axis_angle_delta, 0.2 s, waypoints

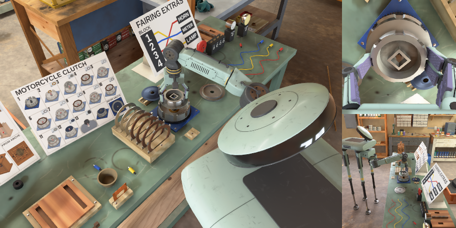R 744 -93 928, 0 0 -100, 41 91 0, 97. Base. Camera -126 378 1837, 62 -32 -72, -47 -88 -1

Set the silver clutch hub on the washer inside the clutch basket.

position: 0.0 0.0 -2.2; gripper: 8.5
